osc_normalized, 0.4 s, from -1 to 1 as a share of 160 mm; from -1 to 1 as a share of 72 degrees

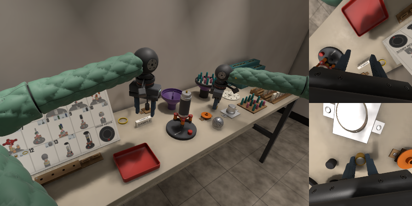R 828 -362 18, 0 0 -100, -71 70 0, 26. L 671 109 171, 0 0 -100, 59 81 0, 52. Camera 104 273 587, 80 -28 -54, -31 -95 4

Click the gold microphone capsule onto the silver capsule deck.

[-0.019, 0.044, 0.138, 0.001, 0.001, 0.045, 1.00, 0.000, 0.000, 0.000, 0.000, 0.000, 0.000, 0.06]
